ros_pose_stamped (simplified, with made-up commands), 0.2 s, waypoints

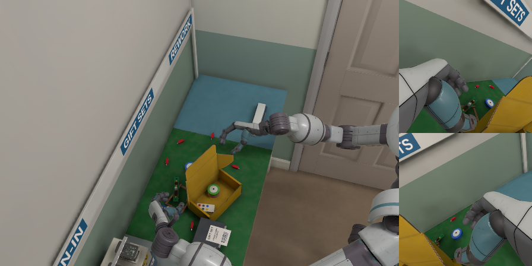R 800 -37 167, 36 74 -57, 89 -46 -4, 57, tips 21 19 153, 30 97 154, 6 97 154. L 898 321 174, -11 -82 -56, -99 12 2, 57, tips 21 -19 153, 30 -97 155, 6 -97 154. Camera 378 974 1686, 30 -53 -79, -90 -43 -5
right_pose: {position: {x: 0.8001, y: -0.0367, z: 0.1673}, orientation: {x: -0.761, y: -0.452, z: -0.389, w: 0.255}}
right_gripper: {position: 0.0574}
right_thumb: {thumb_x: 0.0210, thumb_y: 0.0189, thumb_z: 0.1532}
right_index: {index_x: 0.0296, index_y: 0.0969, index_z: 0.1545}
right_middle: {middle_x: 0.0059, middle_y: 0.0966, middle_z: 0.1544}
left_pose: {position: {x: 0.8976, y: 0.3213, z: 0.1737}, orientation: {x: 0.588, y: -0.659, z: 0.304, w: 0.356}}
left_gripper: {position: 0.0573}
left_thumb: {thumb_x: 0.0214, thumb_y: -0.0193, thumb_z: 0.1530}
left_index: {index_x: 0.0295, index_y: -0.0969, index_z: 0.1549}
left_middle: {middle_x: 0.0060, middle_y: -0.0972, middle_z: 0.1544}

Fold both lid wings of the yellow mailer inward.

right_pose: {position: {x: 0.8062, y: -0.0173, z: 0.1636}, orientation: {x: -0.743, y: -0.477, z: -0.386, w: 0.267}}
right_gripper: {position: 0.0571}
right_thumb: {thumb_x: 0.0211, thumb_y: 0.0188, thumb_z: 0.1532}
right_index: {index_x: 0.0296, index_y: 0.0971, index_z: 0.1545}
left_pose: {position: {x: 0.8974, y: 0.3018, z: 0.1695}, orientation: {x: 0.566, y: -0.678, z: 0.293, w: 0.367}}
left_gripper: {position: 0.0571}
left_thumb: {thumb_x: 0.0214, thumb_y: -0.0191, thumb_z: 0.1530}
left_index: {index_x: 0.0295, index_y: -0.0970, index_z: 0.1549}
